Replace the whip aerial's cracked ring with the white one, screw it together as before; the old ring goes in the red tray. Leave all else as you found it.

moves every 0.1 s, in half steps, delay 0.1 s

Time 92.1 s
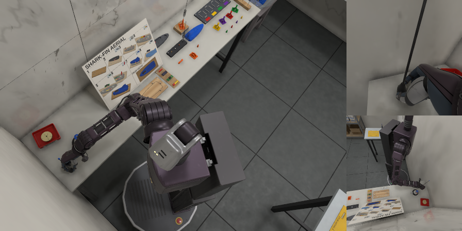C566 R423834316506587450401500489007t513526604i513555605m506537558r492534553l483533548e495777379

R501418519500470500500m500500497r500500498l500500498
R504412540500464500500
R507418558500460500500i502486496m500500498r500500498l500500498
R509428579501460497500m500500498r500500498
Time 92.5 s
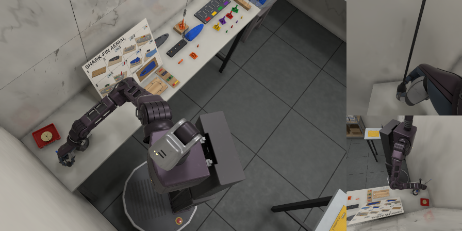C566 R424818324517587453406500466007t513526604i513555605m506537555r492533550l483533546e487761394

R512436590499462498500
R512438597500462500500
R513444594500462500500m500501499r500501499l500501499
R511466578500462500500
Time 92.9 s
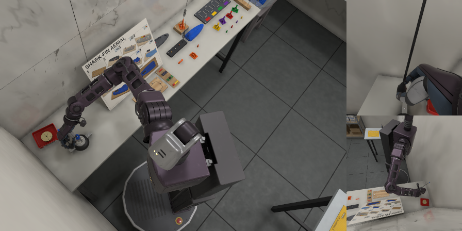C566 R427806343528587460418500443007t512526604i513555605m506537554r492534549l482533544e487745404

R509492557497464499500
R504516531497472499500
R501526513500482500500r499501499l500501499
R501522502502490499500
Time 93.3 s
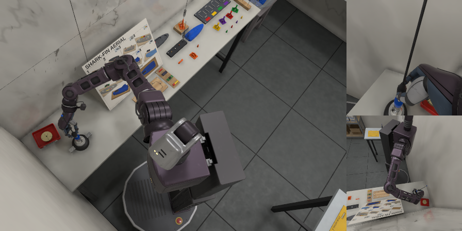C566 R428807351536586465431500428008t512526604i513555605m506538553r492534548l482534544e486747403

hold
hold
R501498497
Rr500501499l500501500
R501502497
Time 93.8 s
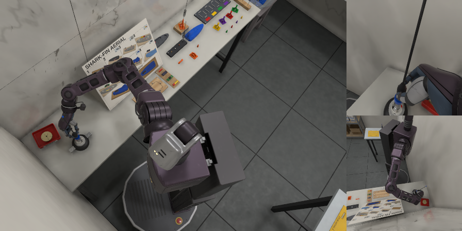C566 R428808351537586466432500427008t512526604i513555605m506538553r491535547l482535543e485748402

R504506498
R504510500
R504510498
R501510497
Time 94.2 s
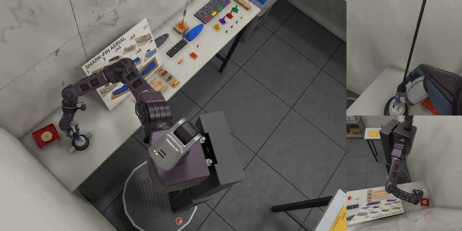C566 R428810352537586466432500427008t512526604i513555605m506538553r491536547l482536543e486749402

R501510497
R502508499501502502500
R501502497501508502500
R501500497500518500500
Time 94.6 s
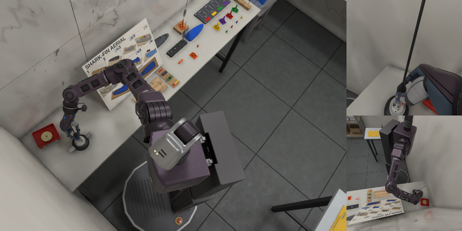C566 R429811352536587465430500428008t513525604i513554605m506538553r491536547l482536543e486749402

R502502499500528500500
R502502499500536500500
R502502499500540500500
R502502499500540500500
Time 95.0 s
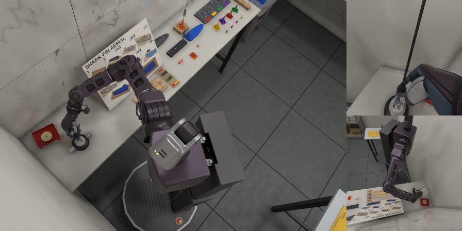C566 R429811352527587458416500446008t513525605i513554605m506538553r491536547l482536543e490745406

R502502499500540500500
R502502499502540499500
R502504499502540499500
R504502498502538499500
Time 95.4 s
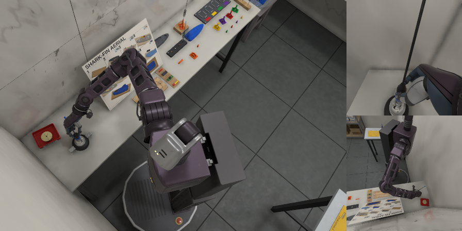C566 R429812352515587453404500471008t513525605i513554605m506538553r491536547l482536543e492738409

R503502497500532500500
R504502494498526501500
R504502494498528501500
R502502495500534500500
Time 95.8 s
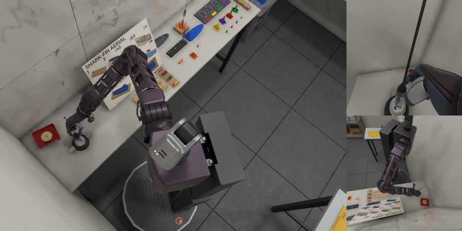C566 R429812351505587450400500490008t512525604i513554605m506538553r491536547l482536543e495739410

R503500497500538500500
R503500497500540500500
R503502497500542500500t504514495i502488496
R503500497502542499500
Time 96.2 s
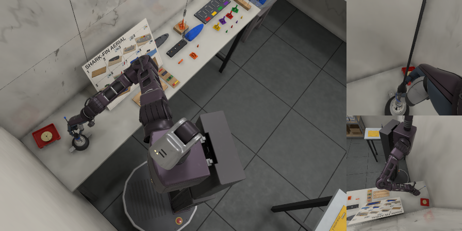C566 R429811351492586450401500517008t511526604i513554605m506538553r491536547l482536543e509753406

R503500497503540501500
R501500497501540502500
R503500497500542500500
R503498497500542500500
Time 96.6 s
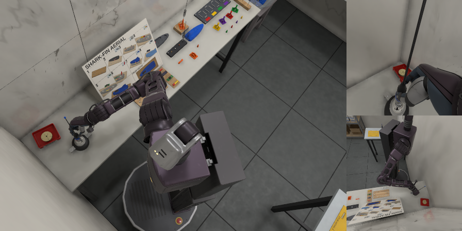C566 R429811351478587455410500543008t512526604i513555605m506538553r491536547l482536543e518767396

R503498497500540500500
R501496497500540500500
R502496495500540500500e510542442
R502496495500540500500
